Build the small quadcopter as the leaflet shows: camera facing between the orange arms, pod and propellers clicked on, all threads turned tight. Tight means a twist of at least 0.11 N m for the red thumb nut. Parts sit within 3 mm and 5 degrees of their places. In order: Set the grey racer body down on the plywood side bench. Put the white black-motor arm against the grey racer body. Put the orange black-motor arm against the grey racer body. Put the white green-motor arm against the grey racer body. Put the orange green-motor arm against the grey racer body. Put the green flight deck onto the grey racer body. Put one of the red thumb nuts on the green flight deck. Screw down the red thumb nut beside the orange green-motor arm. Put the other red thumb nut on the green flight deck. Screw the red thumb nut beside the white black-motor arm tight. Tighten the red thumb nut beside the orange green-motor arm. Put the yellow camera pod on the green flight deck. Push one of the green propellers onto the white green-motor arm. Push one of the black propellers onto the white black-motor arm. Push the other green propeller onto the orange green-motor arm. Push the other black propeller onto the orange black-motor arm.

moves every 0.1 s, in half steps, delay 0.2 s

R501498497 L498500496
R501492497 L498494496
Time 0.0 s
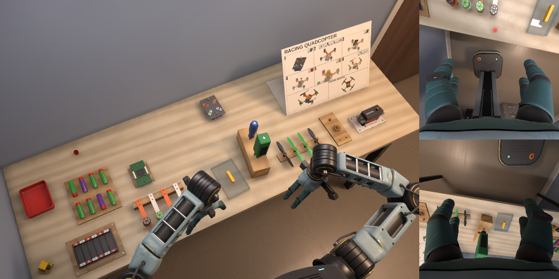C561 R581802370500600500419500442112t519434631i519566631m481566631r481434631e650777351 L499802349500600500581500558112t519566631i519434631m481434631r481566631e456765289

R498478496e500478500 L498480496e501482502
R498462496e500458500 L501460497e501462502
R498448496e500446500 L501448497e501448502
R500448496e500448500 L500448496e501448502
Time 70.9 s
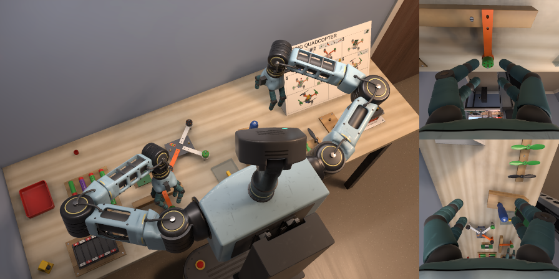C561 R559802461500600500542500409085t519449631i519550631m481551631r481450631e629757431 L470847377517592465591499542032t519524631i519476631m481476631r481524631e415775339

hold
hold
hold
hold
L502500499
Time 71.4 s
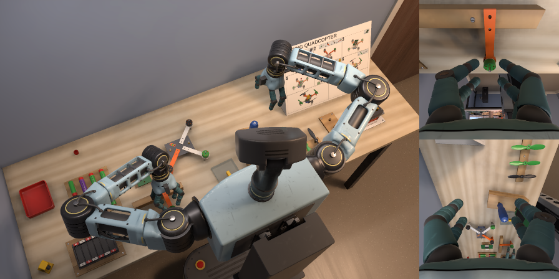C561 R559802461500600500542500409085t519449631i519550631m481551631r481450631e629757431 L470848376517592465591499542032t519524631i519476631m481476631r481524631e415776339

L503500501
hold
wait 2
L501510497
L501522497498498501500
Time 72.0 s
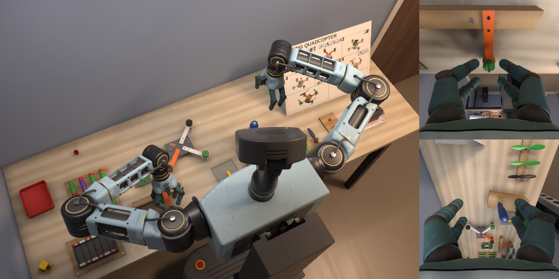C561 R559802461500600500542500409085t519449631i519550631m481551631r481450631e629757431 L471848377517592465591499542032t519524631i519476631m481476631r481524631e415776339

L501538497e504506514
L499546498e505514513
L498544496e505512511
L498534496
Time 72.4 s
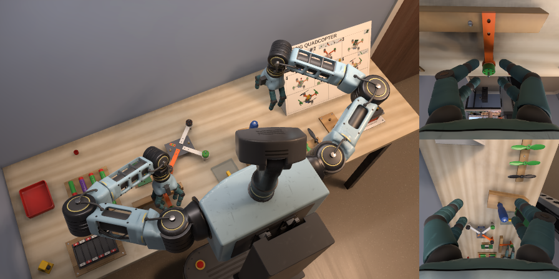C561 R559802461500600500542500409085t519449631i519550631m481551631r481450631e629757431 L471853377517592464590500543032t519524631i519476631m481476631r481524631e415777341

L501520497
hold
hold
L499500498
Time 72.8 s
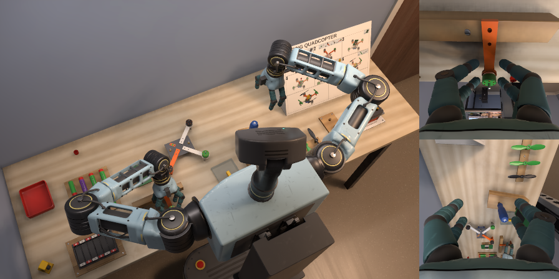C561 R559802461500600500542500409085t519449631i519550631m481551631r481450631e629757431 L471858376517592464590500543032t519524631i519476631m481476631r481524631e416779342

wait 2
Lt500495500i500505500m500505500r500495500
hold
Lt500495500i500505500m500505500
Lt500495500i500505500m500505500r500495500
Lt500495500i500505500m500499500r500501500
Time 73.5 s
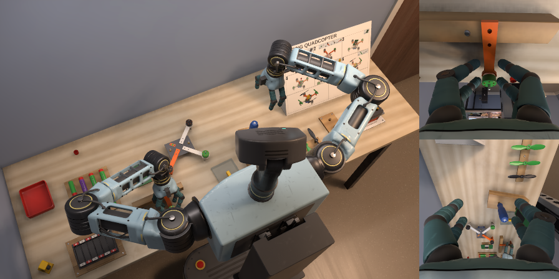C561 R559802461500600500542500409085t519449631i519550631m481551631r481450631e629757431 L471858376517592464590500543024t519520631i519480631m481479631r481521631e416779342

Lt500495500i500505500m500499500r500501500
L501500497t500495500i500505500
Lt500495500i500505500
Lt500497499i500505498m500506498r500494498
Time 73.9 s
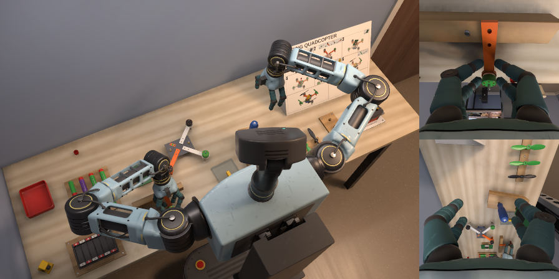C561 R559802461500600500542500409085t519449631i519550631m481551631r481450631e629757431 L471858376517592464590500543014t519515631i519484631m481478631r481522631e416779342

Lt500493497i500513495m500514496r500486496
Lt500489494i500520490m500521492r500480492
Lt500488494i500520490r500480493
Lr500481493
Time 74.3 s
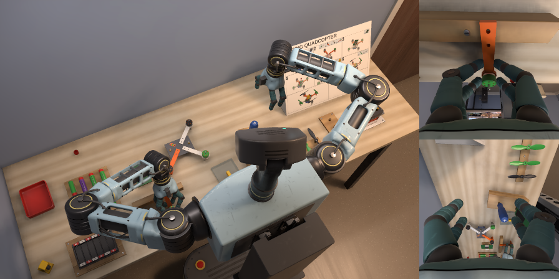C561 R559802461500600500542500409085t519449631i519550631m481551631r481450631e629757431 L471858376517592464590500543011t519513631i519486631m481480631r481520631e416779342

Li500519491
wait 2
L499478498
L499456498
L501428497
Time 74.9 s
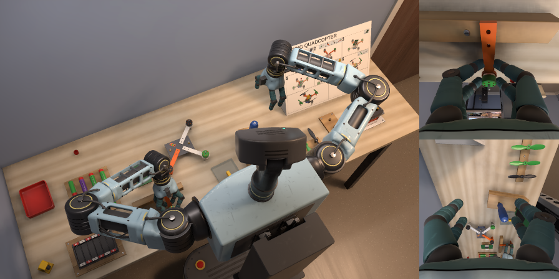C561 R559802461500600500542500409085t519449631i519550631m481551631r481450631e629757431 L471857376517592464590500543010t519513630i519486631m481481631r481519631e416779341

L502414499500504500500
L501412502500520500500
L499420507500540500500
L496440517498570501500
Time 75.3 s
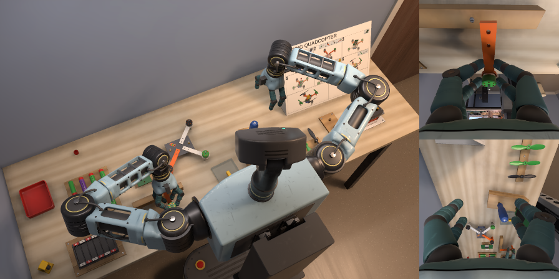C561 R559802461500600500542500409085t519449631i519550631m481551631r481450631e629757431 L471845377516592464592500540010t519513630i519486631m481481631r481519631e414774340

L496458526498594501500
L494474533498612501500e527484584
L493482535498618501500
L492488536498618501500
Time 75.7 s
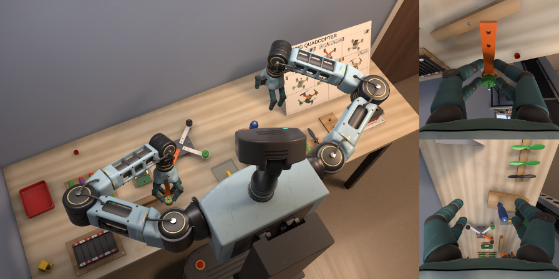C561 R559802461500600500542500409085t519449631i519550631m481551631r481450631e629757431 L469836380497592461600500494010t519513630i519486631m481481631r481519631e417771349

L490490539499618503500
L489492541499616503500
L487494545501616502500
L484496550500614500500
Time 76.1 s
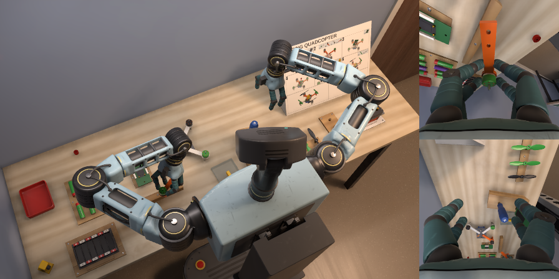C561 R559802461500600500542500409085t519449631i519550631m481551631r481450631e629757431 L467834388470591473567501426010t519513630i519486631m481481631r481519631e422769360

L480498556500612500500
L478498566499608503500e502472506
L475500574501602502500e499474498
L470502587501592502500e498474496
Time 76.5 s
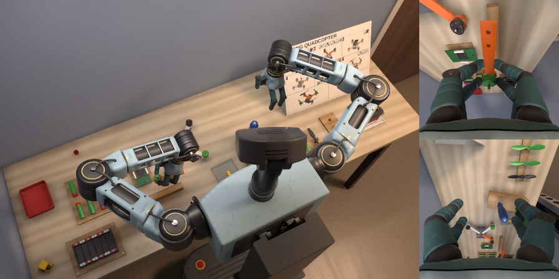C561 R559802461500600500542500409085t519449631i519550631m481551631r481450631e629757431 L464834398460591494517500401010t519513630i519486631m481481631r481519631e423765362

L466506595500578500500
L467506590500554500500
L472506577502534499500
L482504549
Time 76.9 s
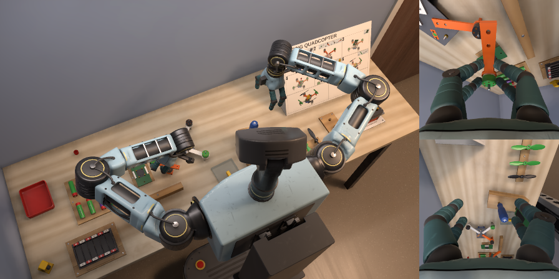C561 R559802461500600500542500409085t519449631i519550631m481551631r481450631e629757431 L459835413461591512470500405010t519513630i519486631m481481631r481519631e423762362

L490502524
hold
L499498498
hold
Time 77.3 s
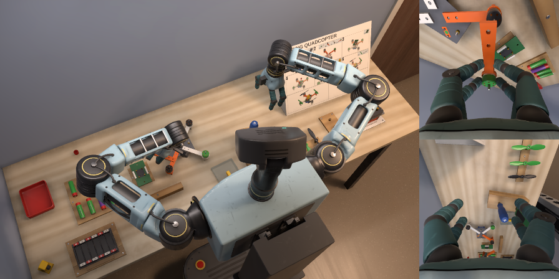C561 R559802461500600500542500409085t519449631i519550631m481551631r481450631e629757431 L457836420462591516463501407010t519513630i519486631m481481631r481519631e423762363

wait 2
B501500500
B507496500
B519491500
B533484500
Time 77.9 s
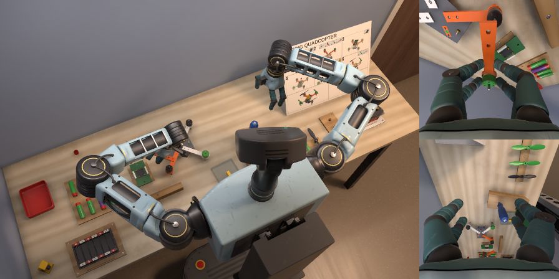C561 R559801461500600500542500409085t519449631i519550631m481551631r481450631e629757432 L457836420462591516463501407010t519513630i519486631m481481631r481519631e423762364

L501502508498500501500 B542480500
B544479500
L502500504 B541481501
B532485501
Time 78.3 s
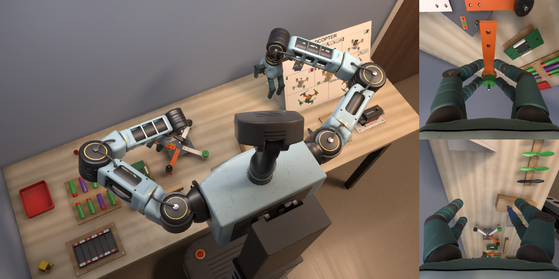C561 R559802480500600500542500409085t519449631i519550631m481551631r481450631e629757449 L457836438462591515463500407010t519513630i519486631m481481631r481519631e423762381

B518492500
L499496487
hold
hold
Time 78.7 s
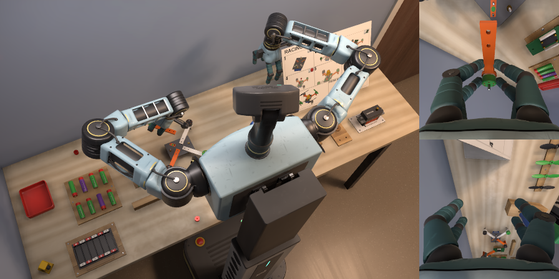C561 R559802490500600499542500409085t519449631i519550631m481551631r481450631e629757459 L457836448462591515463500407010t519513630i519486631m481481631r481519631e423762390

hold
hold
hold
hold
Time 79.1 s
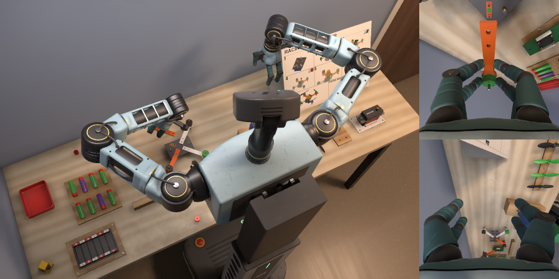C561 R559802489500600500542500409085t519449631i519550631m481551631r481450631e629757458 L456836447462591516464500407010t519513630i519486631m481481631r481519631e423762390

hold
L501526491
L501554491
L501576491
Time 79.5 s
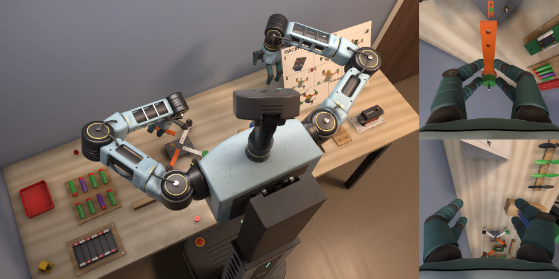C561 R559801488500600500542500409085t519449631i519550631m481551631r481450631e629757458 L456836447462591516463501407010t519513630i519486631m481481631r481519631e423762391

L500574496
L500550496
L500526496
hold
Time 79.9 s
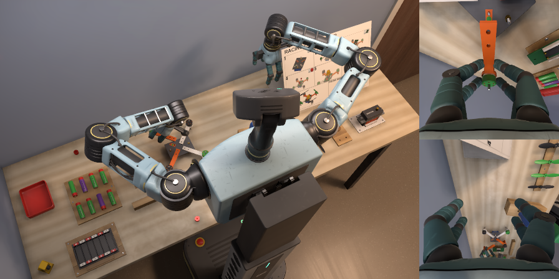C561 R559802489500600500542500409085t519449631i519550631m481551631r481450631e629757458 L456849447461591515464500407010t519513630i519486631m481481631r481519631e424768392

hold
hold
L500512500
L500524500
L502534499t500490496m500518493
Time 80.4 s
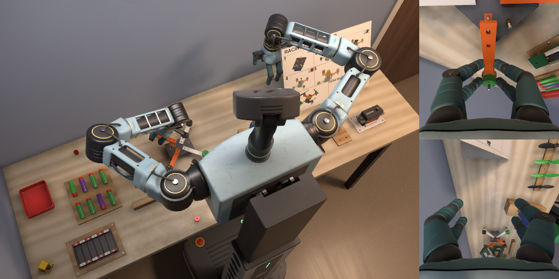C561 R559802489500600500542500409085t519449631i519550631m481551631r481450631e629757458 L456850446462591516464500407010t519513630i519486631m481481631r481519631e425768392

L501532497
L500524496
L498512496500500500500
L499502498
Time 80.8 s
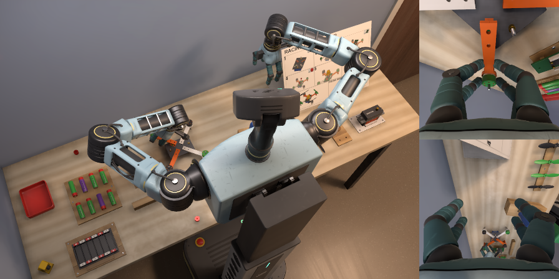C561 R559802489500600500542500409085t519449631i519550631m481551631r481450631e629757458 L457855447461591515463500407010t519513630i519486631m481481631r481519631e426771393

hold
hold
L500500500
L500502500
L500506500
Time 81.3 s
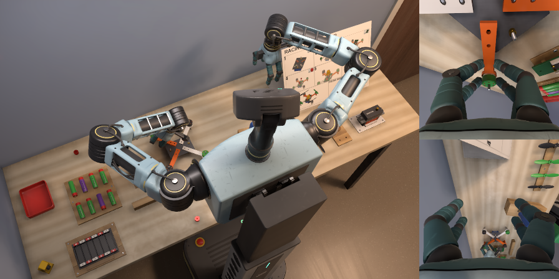C561 R559802489500600500542500409085t519449631i519550631m481551631r481450631e629757458 L457856447461591515464500407010t519513630i519486631m481481631r481519631e426771394

L499508498
L499512498
L501512497
L501510497
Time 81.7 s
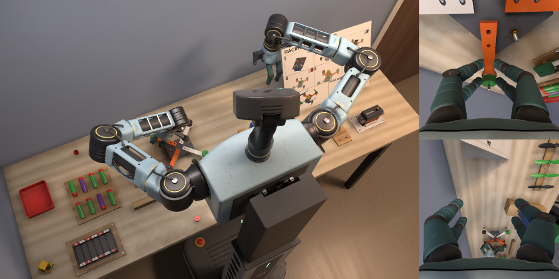C561 R559802489500600500542500409085t519449631i519550631m481551631r481450631e629757458 L457857447461591515463500407010t519513630i519487631m481481631r481519631e426772394

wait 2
Lt500492497i500515493m500514495r500486495
Lt500497499i500505498m500505499r500495499
Lt500501500i500499500m500499500r500501500
Lt500503500i500497500m500497500r500503500
Lt500505500i500495500m500495500r500505500
Lt500510500i500490500m500493500r500507500
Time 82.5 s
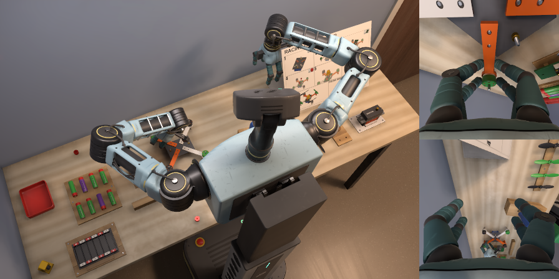C561 R559802489500600500542500409085t519449631i519550631m481551631r481450631e629757458 L457858447461591515463500407014t519515631i519485631m481479631r481521631e426773394

Lt500508500i500492500m500495500r500505500
Lm500499500r500499500
Lm500502500r500498500
hold
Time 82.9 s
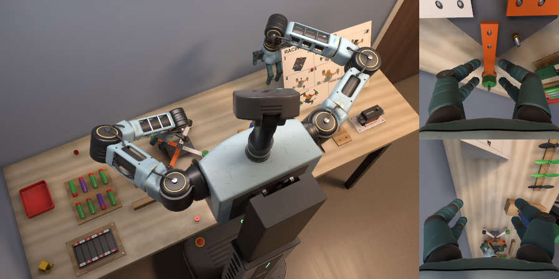C561 R559802489500600500542500409085t519449631i519550631m481551631r481450631e629757458 L457859447461591515463500407032t519524631i519476631m481474631r481526631e426773394

hold
L499478498t500513500i500487500m500488500r500512500
L498458496t500518500i500482500m500482500r500517500
L498432496500498500500r500516500
L498420494499492498500
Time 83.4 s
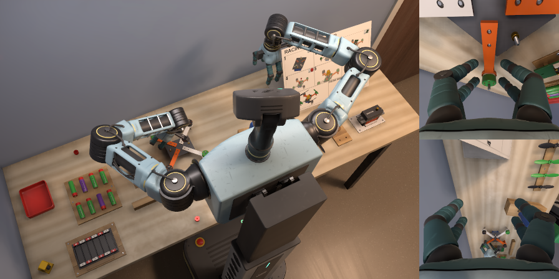C561 R559802489500600500542500409085t519449631i519550631m481551631r481450631e629757458 L457856447461591515463500407049t519534631i519468631m481468631r481532631e426771394

L491426484498468494500t500503500
L483442470498438490500
L476462458498414486500
L473476453499402483500
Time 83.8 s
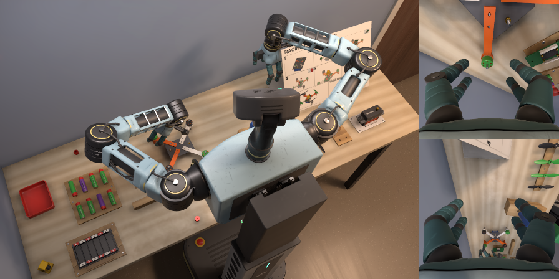C561 R559802489500600500542500409085t519449631i519550631m481551631r481450631e629757458 L455844445462592509478501402067t519542631i519458631m481458631r481541631e423766391

L472486449501396482500
L471490447504396483500
L470494445506394484500
L470496445511396485500
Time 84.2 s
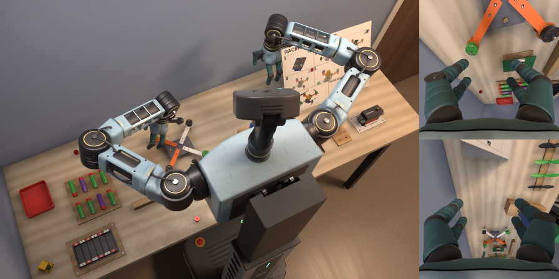C561 R559802489500600500542500409085t519449631i519550631m481551631r481450631e629757458 L451841436473596490535500406068t519542631i519458631m481458631r481541631e420767384

L470500445513394486500
L470502445514396487500
L470506445515396489500
L472508445517396493500
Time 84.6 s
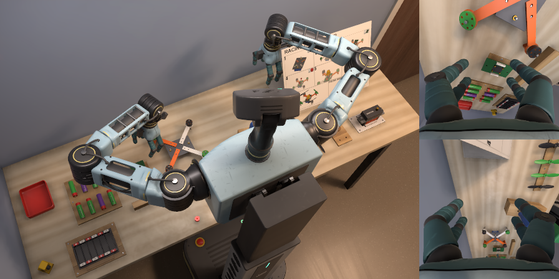C561 R559802489500600500542500409085t519449631i519550631m481551631r481450631e629757458 L447841427489598485583501444068t519542631i519458631m481458631r481541631e415769371

L472512445518396497500e489494407
L473516446519396498500
L475526447518400501500
L478534453514410503500
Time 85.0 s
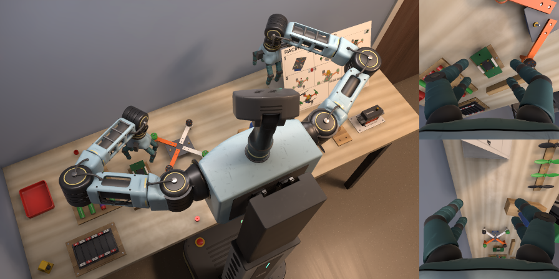C561 R559802489500600500542500409085t519449631i519550631m481551631r481450631e629757458 L442843419500600493600500501068t519542631i519458631m481458631r481541631e412768355

L485546465510438502500
L494550481505466502500
L499540492
hold
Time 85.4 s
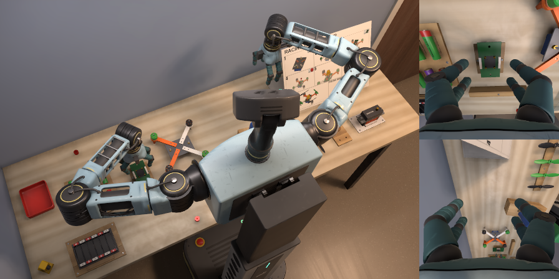C561 R559801489500600500542500409085t519449631i519550631m481551631r481450631e629757459 L439849412500600499591500541068t519542631i519458631m481458631r481541631e413770345

hold
hold
hold
L507512495500502500500
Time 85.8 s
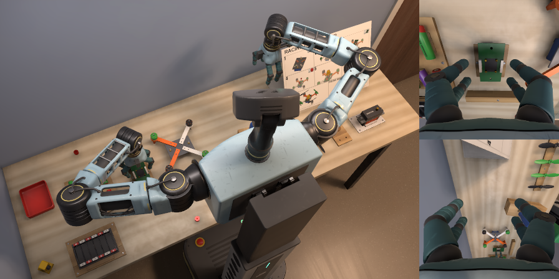C561 R559802489500600500542500409085t519449631i519550631m481551631r481450631e629757459 L439852412500600500590500543068t519542631i519458631m481458631r481541631e413770346

L511526491
L513540490502502499500
L508546492
L503542497
